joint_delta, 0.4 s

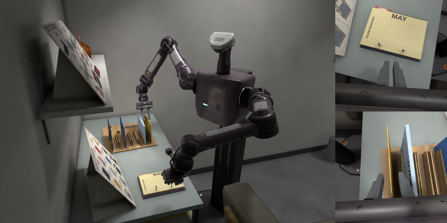R joints 13 136 -75 118 -5 46 38, 227 -475 154, 21 46 -86, 91 -41 0, 30. L joints 95 34 -111 80 -54 34 -144, 531 81 121, -15 -50 -85, -96 29 0, 7. Torso joints 740. Base. Camera 1115 687 834, -63 -67 -40, -73 68 0

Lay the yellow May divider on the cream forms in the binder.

R500500501500500500500470 L500500500500500500500501 B500500500
